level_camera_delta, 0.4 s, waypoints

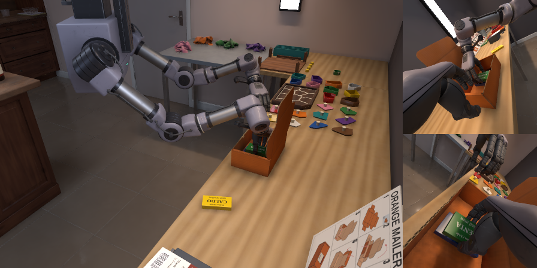R 238 687 1034, 1 100 3, 48 -3 88, 50, tips 16 10 124, 23 74 126, 5 75 125, -13 76 122, -33 70 110. L 244 608 1206, 4 94 -34, -11 34 93, 47, tips 15 -16 124, 23 -78 125, 5 -78 125, -14 -78 122, -35 -78 109. Base. Camera 1551, 0 51 86, 100 0 0

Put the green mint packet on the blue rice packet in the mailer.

R500504500500500500486t500509500i500494499m500497500r500499500l500500500 L500500500t500500500i500500500m500500500r500500500l500500500 B500500500
